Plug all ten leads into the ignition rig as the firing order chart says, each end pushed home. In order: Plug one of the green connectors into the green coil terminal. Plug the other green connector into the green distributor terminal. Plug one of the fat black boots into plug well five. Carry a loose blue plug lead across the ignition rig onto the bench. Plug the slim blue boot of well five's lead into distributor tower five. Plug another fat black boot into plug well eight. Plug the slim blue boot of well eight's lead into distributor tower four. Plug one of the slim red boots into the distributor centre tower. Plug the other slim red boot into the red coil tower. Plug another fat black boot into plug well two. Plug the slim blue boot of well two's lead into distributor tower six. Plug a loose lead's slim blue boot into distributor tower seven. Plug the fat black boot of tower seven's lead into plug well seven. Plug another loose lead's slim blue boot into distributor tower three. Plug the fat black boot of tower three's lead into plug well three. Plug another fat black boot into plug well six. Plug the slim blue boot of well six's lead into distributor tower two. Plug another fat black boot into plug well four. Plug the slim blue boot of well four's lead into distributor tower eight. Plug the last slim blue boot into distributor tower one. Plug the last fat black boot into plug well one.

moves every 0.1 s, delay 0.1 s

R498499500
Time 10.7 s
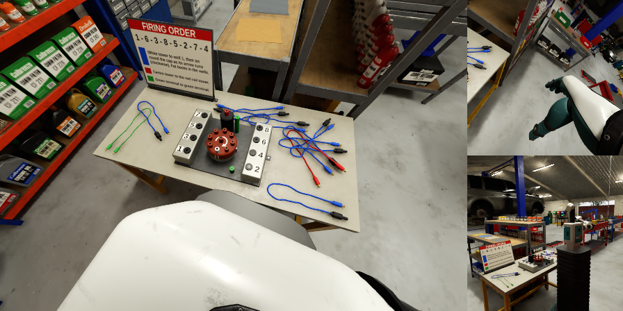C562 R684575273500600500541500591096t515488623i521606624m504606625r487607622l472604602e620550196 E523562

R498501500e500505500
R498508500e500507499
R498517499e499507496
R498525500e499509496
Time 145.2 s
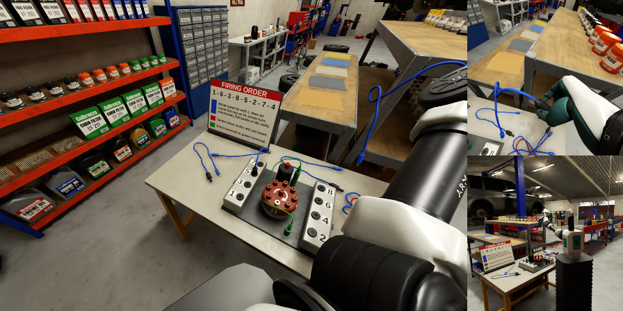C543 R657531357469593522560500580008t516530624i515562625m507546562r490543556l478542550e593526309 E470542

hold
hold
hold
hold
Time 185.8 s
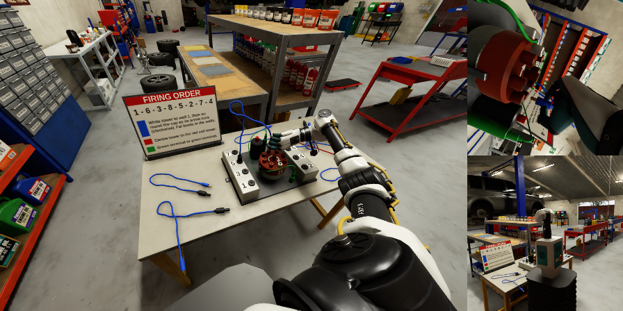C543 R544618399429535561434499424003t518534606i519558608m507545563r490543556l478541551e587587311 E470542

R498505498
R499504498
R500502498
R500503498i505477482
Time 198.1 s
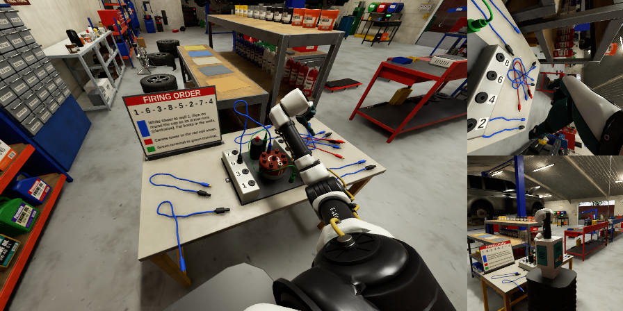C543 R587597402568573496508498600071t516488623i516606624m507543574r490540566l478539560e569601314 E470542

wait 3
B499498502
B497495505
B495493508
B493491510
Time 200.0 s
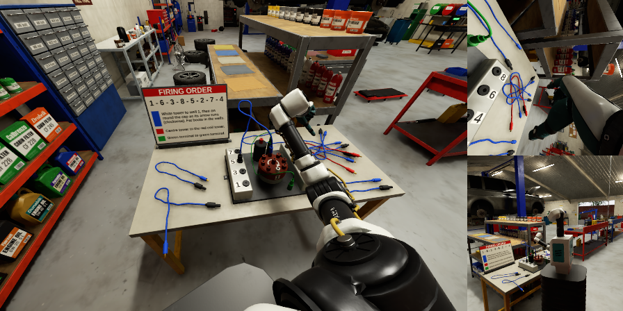C543 R587597402568573496508498600071t516488623i516606624m507543574r490540566l478539560e570601314 E470542

B478466535
B477465537
B476464538
B475463539
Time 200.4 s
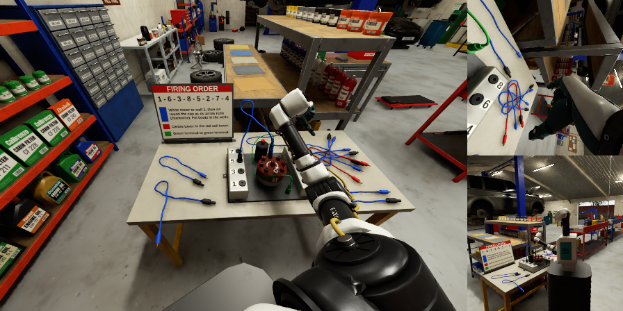C543 R587597402568573496508498600071t516488623i516606624m507543574r490540566l478539560e570601314 E470542

B475462540
B475462540
R499498499 B474461540
B474460541
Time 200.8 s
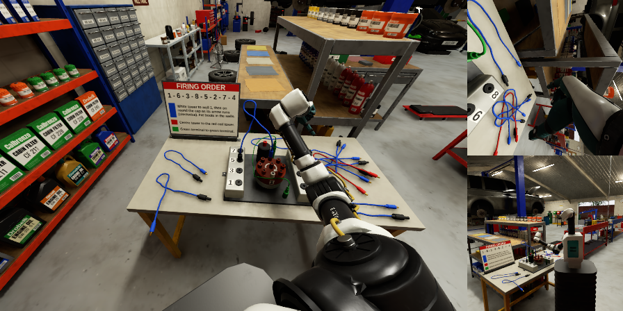C543 R587597402568573496508498600071t516488623i516606624m507543574r490540566l478539560e570601314 E470542

B474460542
B474460541
B474460542
B475460542
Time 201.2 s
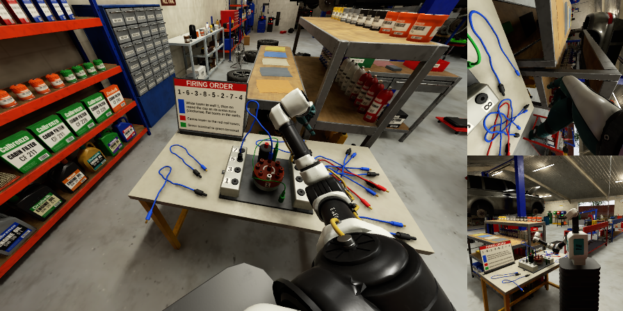C543 R587597402568573496508498600071t516488623i516606624m507543574r490540566l478539560e569601315 E470542

B475461541
B474461540
B474462540
B475462540
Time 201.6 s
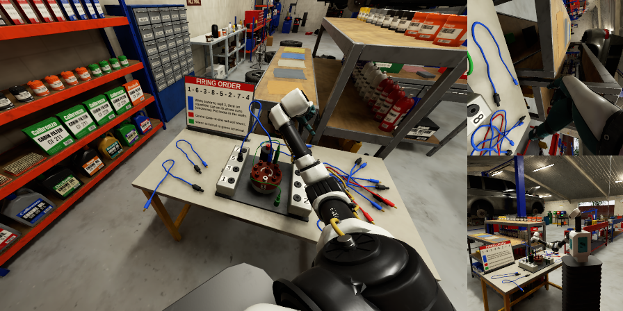C543 R587597402568573496508498600071t516488623i516606624m507543574r490540566l478539560e570601314 E470542

B476463538
B477464537
B478466536
B478467535
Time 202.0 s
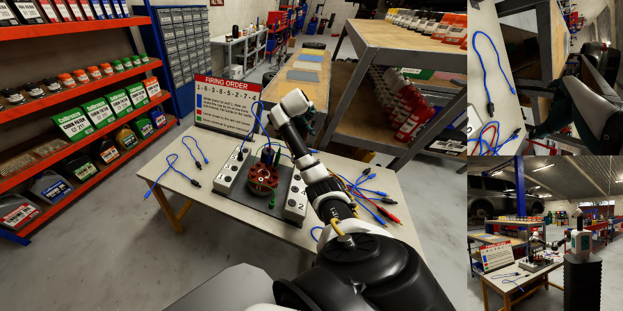C543 R586597402568573496508498600071t516488623i516606624m507543574r490540566l478539560e569601314 E470542

B478468533
B480470531
B481472530
B482473528
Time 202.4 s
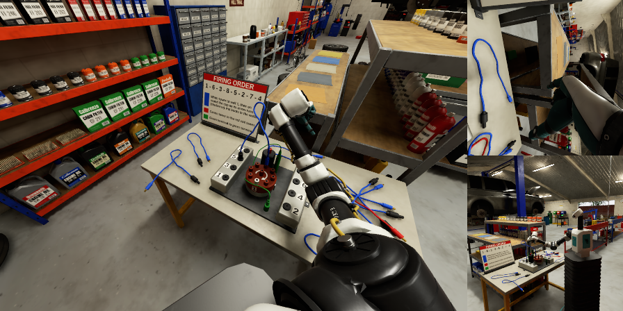C543 R586597402568573496508498600071t516488623i516606624m507543574r490540566l478539560e569601315 E470542

B483475527
B485477524
B486479522
B487481520
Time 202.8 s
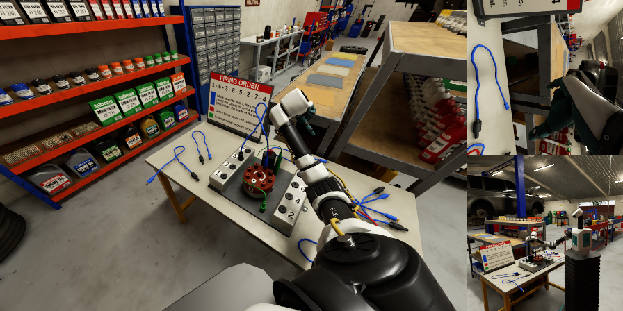C543 R586597402568573496508498600071t516488623i516606624m507543574r490540566l478539560e569601314 E470542

B488483518
B490485516
B491487514
B493490511
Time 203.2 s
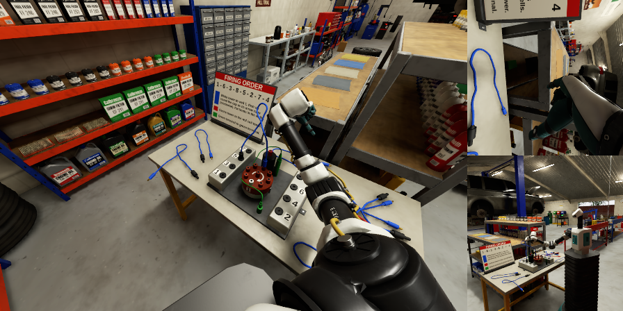C543 R586597402568573496508498600071t516488623i516606624m507543574r490540566l478539560e569601314 E470542

B495492508
B496494506
hold
hold
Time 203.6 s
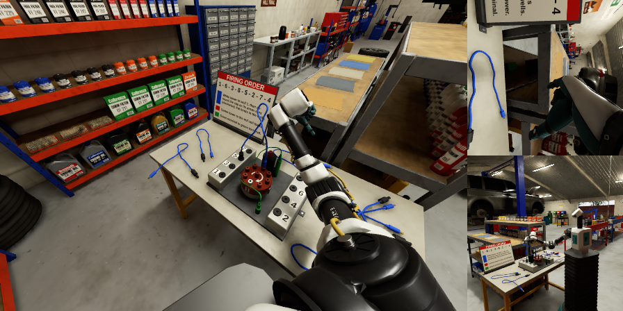C543 R586597402568573496508498600071t516488623i516606624m507543574r490540566l478539560e569601314 E470542

hold
hold
hold
hold
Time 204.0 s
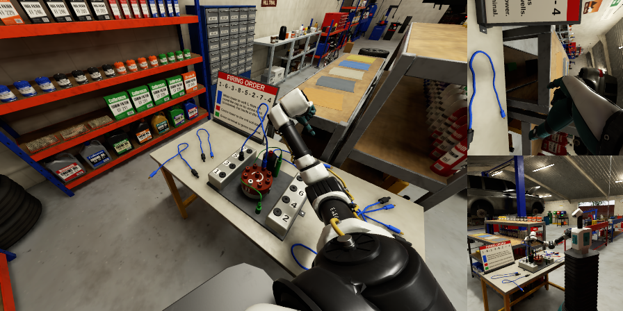C543 R587597402568573496508498600071t516488623i516606624m507543574r490540566l478539560e570601314 E470542

hold
hold
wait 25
R506495499500503501500t499513502i499488502
R513494500500507503500t499518502i499482502
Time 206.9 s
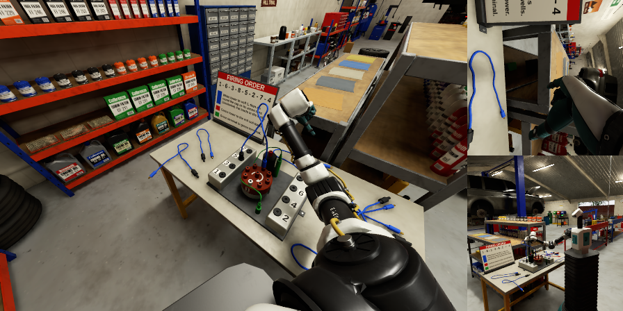C543 R587597402568573495509498600071t516488623i516606624m507543574r490540566l478539560e570600315 E470542

R523499502500511505500t500517501i500484501
R531508503500515507500t500512500i500489500
R536512503501516508500t500513500i500489500
R537515502502516508500t500514500i500488500
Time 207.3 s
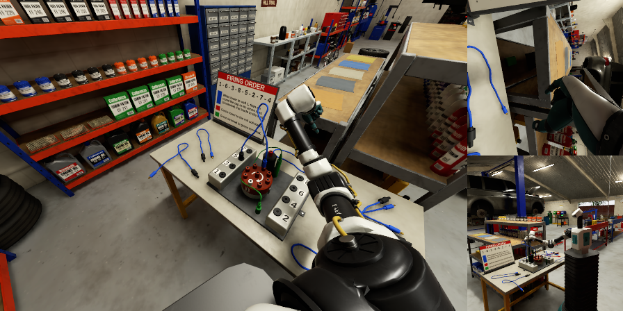C543 R597598403561578484526500597041t515508624i515586625m507543574r490540566l478539560e572595317 E470542

R535520499502516507500t500506500i500489500
R530525495502516507500t500503500i500495500
R522533488501516506500t500502500i500497500
R514539482501516505500
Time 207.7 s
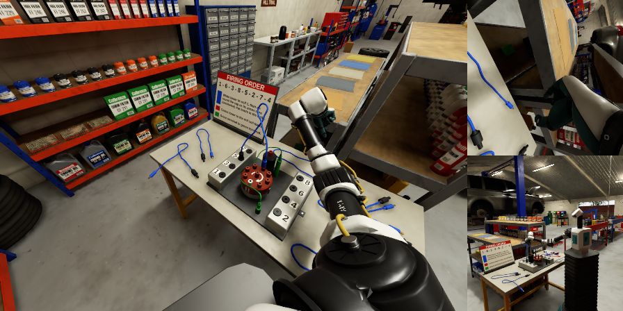C543 R610608402547584474547501588026t515517624i515574625m507543574r490540566l478539560e575593317 E470542

R504542476502515504500t500501500i500497500
R496540472503514503500t501509498i501490498m500500498r500500499l501501498
R489536468503513502500t500501500i500500499m499500500r500500501l501500500
R484535466502512501500i500503500
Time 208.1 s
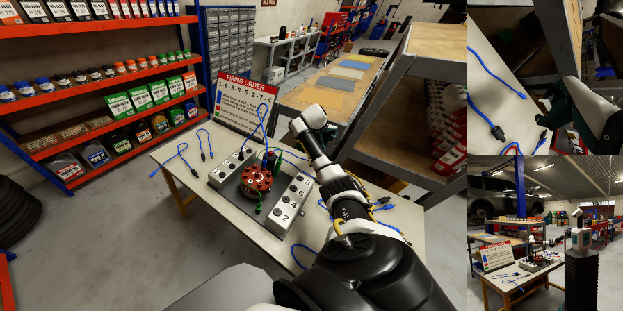C543 R610626392536587468564502577018t515523624i516568625m507543573r490540565l479539559e580599308 E470542

R483535466502510500500m500500501r500500501l500500501
R485536470502508500500
R491531478501505500500
R496523487
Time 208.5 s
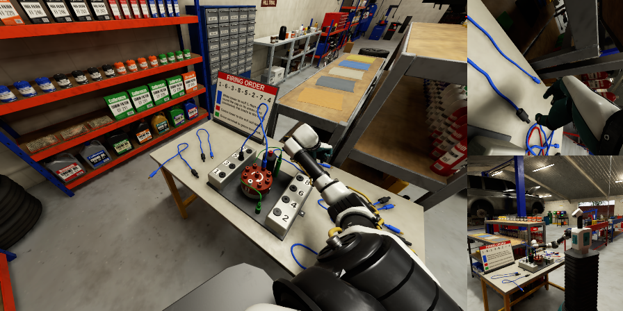C543 R604641380532589466574500568023t515520624i515574625m506543574r490540566l479539560e583606299 E470542

R499512495
hold
hold
hold
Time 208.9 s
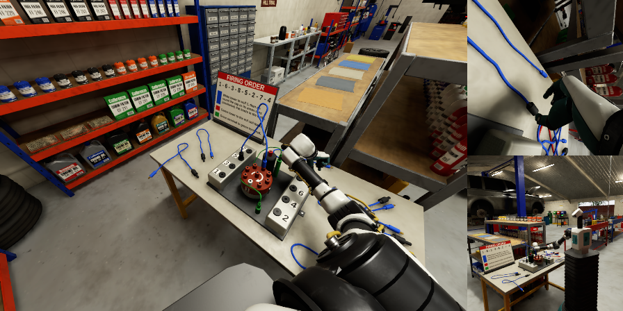C543 R604646378531589466574500567023t515520624i515574625m506543574r490540566l479539560e583607297 E470542

R499497499500501500500
hold
hold
R502490504499500501500t500505500i500498500r500500499
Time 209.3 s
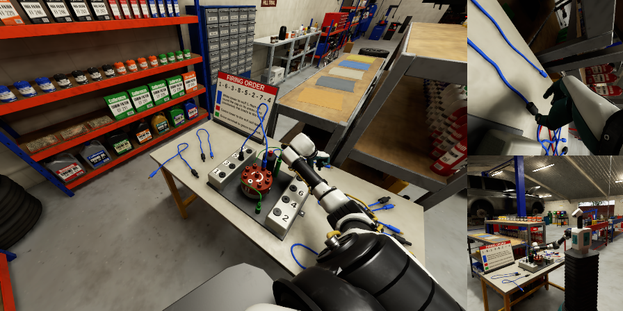C543 R604646378531589465575500566023t515520624i515574625m506543574r490540566l479539560e582607298 E470542

R504481510497500503500t501510499i501493499m500500498r500501498l500500498
R507474521494499505500t500504500i500497500m500501500r500500499l500500499
R509474528492499507500t500498500i499500500r500500501l500500501
R509472530492498508500m500500501r500500501l500500501
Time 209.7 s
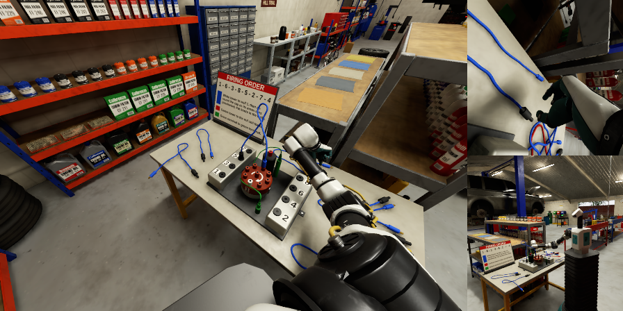C543 R606638385525588459574510566016t515526624i515570625m506544574r490540565l479539559e577602308 E470542

R509470528492498508500
R507473522493498507500i500501500
R503478515495498505500t500499500
R501485507498498503500
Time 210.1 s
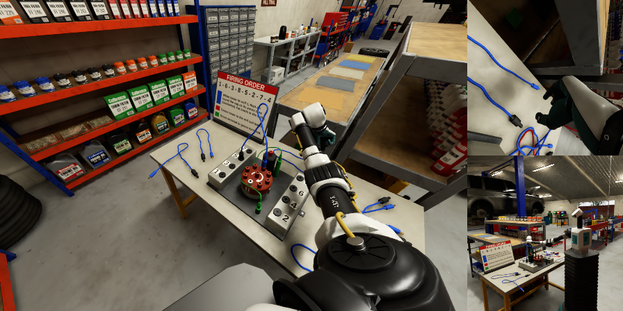C543 R609628394517585451571524566020t515522624i515572625m507543574r490540566l478539560e565589324 E470542

R500492502499498502500
R501496499500499500500
hold
hold
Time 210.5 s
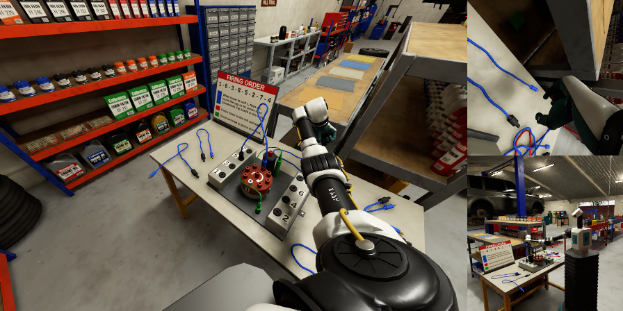C543 R610626396516585450569526567021t515522624i515572625m507543574r490540566l478539560e564586326 E470542

hold
B505502497
B513506491
B523510484
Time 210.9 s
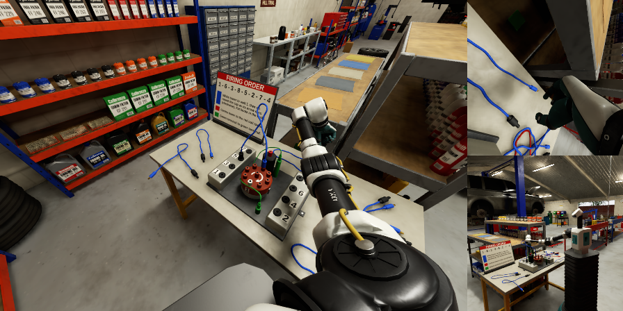C543 R609626396516585450569526567021t515522624i515572625m507543574r490540566l478539560e562586327 E470542

B532514478
B539517473
B543519471
B544519470
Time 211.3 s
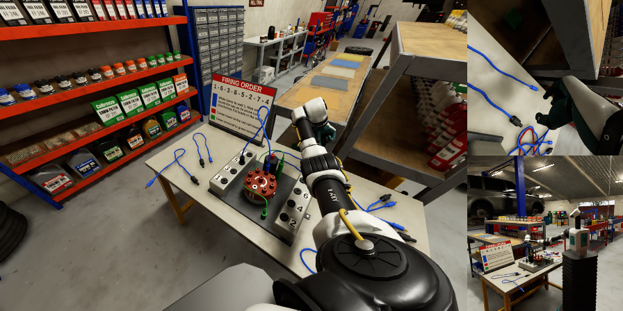C543 R609626396517585450569526567021t515522624i515572625m507543574r490540566l478539560e564586326 E470542

B541518472
B535515475
B529512480
B520508486
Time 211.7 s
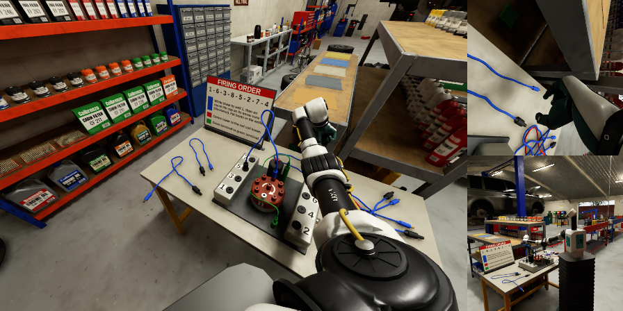C544 R611626395517585450570526567021t515522624i515572625m507543574r490540566l478539560e565586325 E470542

B509504493
hold
hold
hold
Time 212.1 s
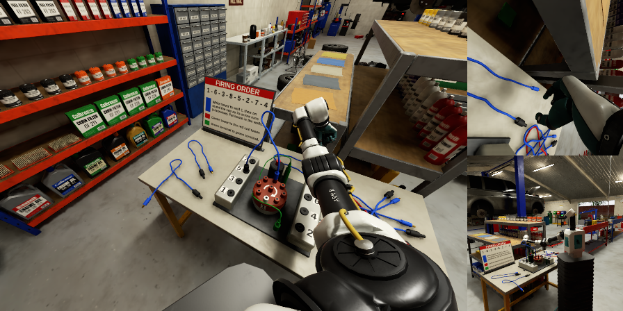C543 R610626395516585450569526567021t515522624i515572625m507543574r490540566l478539560e564586325 E470542

hold
hold
hold
hold
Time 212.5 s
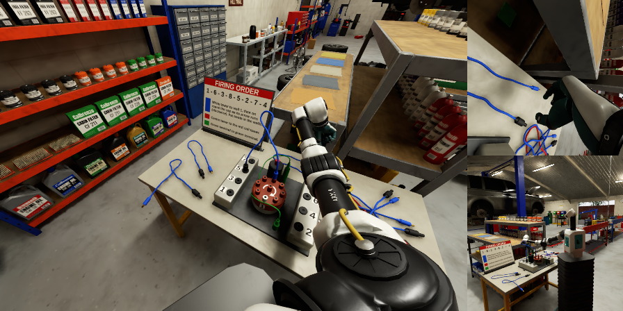C543 R610626396517585450569526567021t515522624i515572625m507543574r490540566l478539560e564586326 E470542

hold
R505496495499499503500
R509498491498497507500
R514510481495497510500
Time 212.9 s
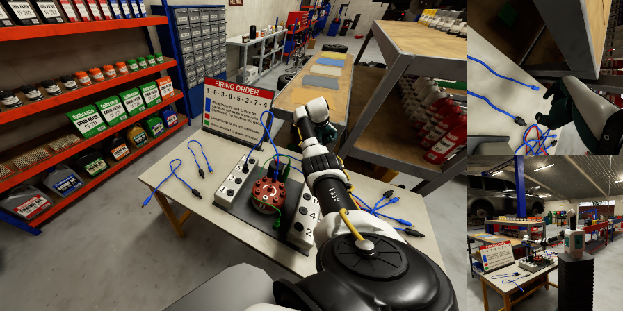C543 R611626395514585449567530568021t515522624i515572625m507543574r490540566l478539560e566585326 E470542

R514526471492497511500
R505536465489499509500
R495538465488499506500
R491533473492500503500
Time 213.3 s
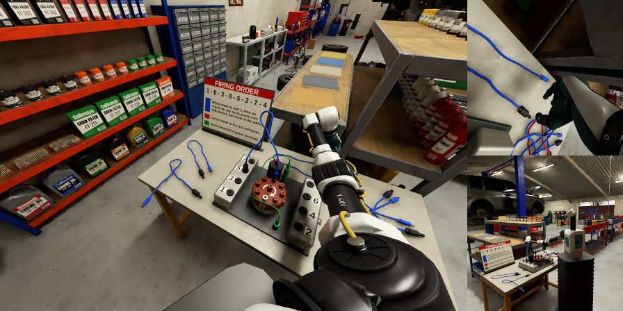C543 R613639382505578438560547564021t515522624i515572625m507543574r490540566l478539560e572591319 E470542

R495524483496500501500
R498512492
hold
hold
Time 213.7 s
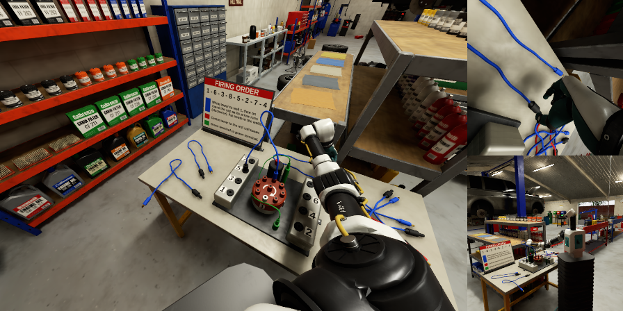C543 R612646379504576435560550562021t515522624i515572625m507543574r490540566l478539560e573594317 E470542

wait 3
R499497497
hold
R499497497
hold
hold
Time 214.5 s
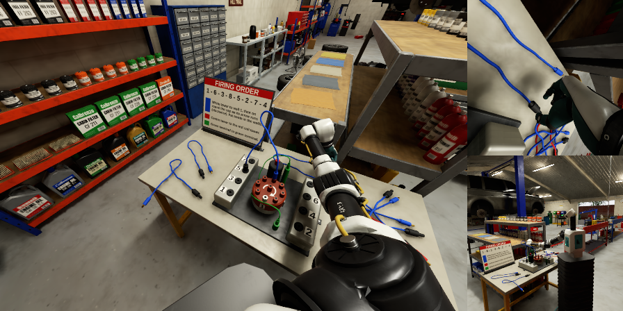C543 R612646378504576435560550562021t515522624i515572625m507543574r490540566l478539560e574594317 E470542

R500500495504500496500
R500503491508500492500
R500506487511500490500
R500508486512500490500
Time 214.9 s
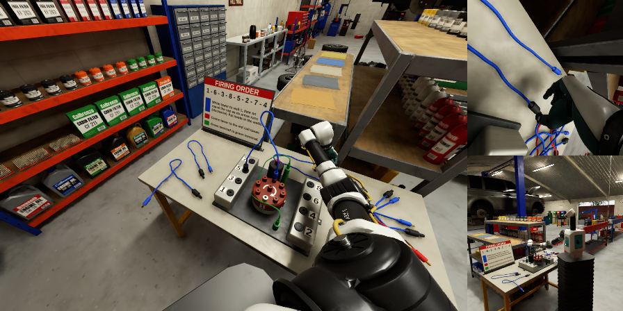C543 R612648376511581442564538567021t515522624i515572625m507543574r490540566l478539560e582599307 E470542

R500513486509500492500
R501517487506500495500
R501517490503500498500
R502512493
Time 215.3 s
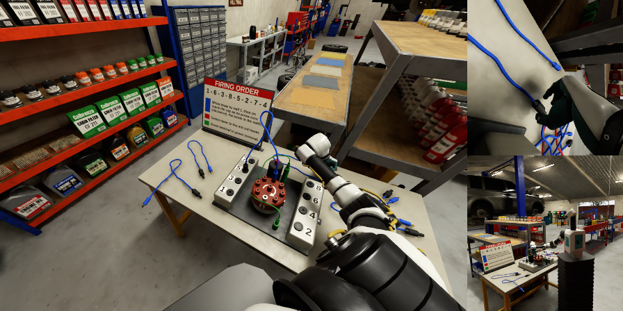C543 R613655372519585450567526570021t515522624i515572625m507543574r490540566l478539560e589601297 E470542

R500506496
hold
R499499499
Rt500505500i500496500
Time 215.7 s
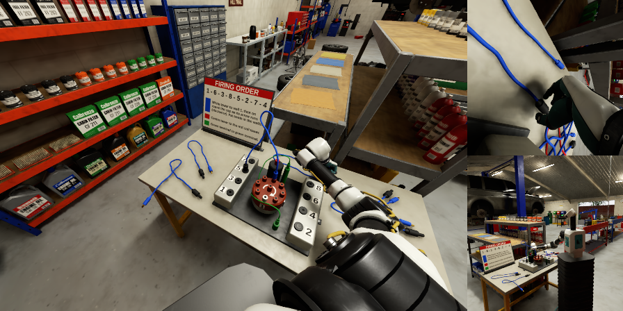C543 R613657371519585451567526570021t515522624i515572625m507543574r490540566l478539560e590601297 E470542

hold
Rt500505500
Rt500504500i500496500
Rt500504500i500496500
